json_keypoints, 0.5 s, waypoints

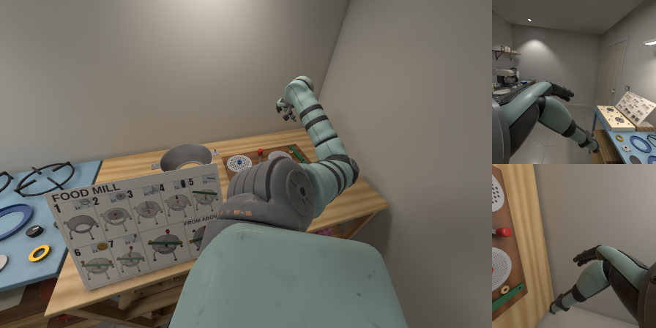R -44 -813 255, -37 -40 -84, 71 -70 2, 81, tips 13 -8 104, 18 86 105, 3 86 105. L 388 249 586, 70 -47 -54, -67 -69 -27, 81, tips 13 10 103, 18 -89 104, 3 -89 105. Base. Head -80 43. Camera 21 -83 626, 10 -72 -69, -98 -17 3
{"right": {"points": [0.7, -764.6, 356.0, -79.7, -777.5, 254.6, -7.8, -847.8, 256.4], "thumb": [12.8, -7.6, 104.0], "index": [17.7, 85.6, 105.2], "middle": [3.5, 86.3, 105.3]}, "left": {"points": [304.9, 305.4, 650.9, 354.6, 214.7, 571.9, 422.4, 283.7, 599.4], "thumb": [12.7, 10.3, 103.3], "index": [17.8, -89.0, 104.3], "middle": [3.4, -89.5, 105.3]}, "base": [0.0, 0.0, 0.000], "head": [-1.397, 0.754]}

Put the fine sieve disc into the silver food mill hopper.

{"right": {"points": [-47.2, -764.1, 259.4, -81.9, -776.3, 141.2, -40.5, -820.5, 149.3], "thumb": [12.8, 10.7, 104.6], "index": [17.7, 66.2, 105.6], "middle": [3.5, 66.2, 105.3]}, "left": {"points": [304.1, 305.4, 651.2, 353.7, 214.8, 572.1, 421.6, 283.8, 599.5]}, "base": [0.1, 0.0, 0.000]}
